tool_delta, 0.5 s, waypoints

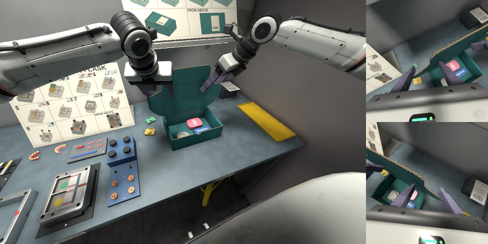R 121 263 501, -38 84 38, 74 3 67, 81. L -88 263 426, 5 84 53, 100 -3 -4, 81. Base. Head -22 44. Camera 1253, 0 69 72, 100 0 0

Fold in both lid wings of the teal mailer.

R492491490500500542492 L492507491500500457492 B500500500
